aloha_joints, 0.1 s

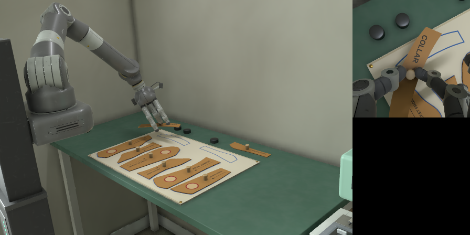R joints -66 62 -42 95 20 31 130, 625 281 89, 35 -22 -91, -45 -89 4, 13, tips 0 -20 175, 30 98 175, 0 15 177, -30 97 175. Torso joints 865. Base. Camera -289 -1217 660, 53 79 -31, 81 -58 -8
[-1.156, 1.087, -0.729, 1.651, 0.341, 0.547, 2.264, 0.08, 0.000, -0.020, 0.175, 0.030, 0.098, 0.175, 0.000, 0.015, 0.177, -0.030, 0.097, 0.175, 0.865, 0.000, 0.000, 0.000]

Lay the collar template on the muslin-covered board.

[-1.151, 1.154, -0.799, 1.581, 0.328, 0.698, 2.393, 0.00, 0.000, -0.017, 0.174, 0.030, 0.097, 0.175, 0.000, 0.009, 0.175, -0.030, 0.097, 0.175, 0.865, 0.000, 0.000, 0.000]
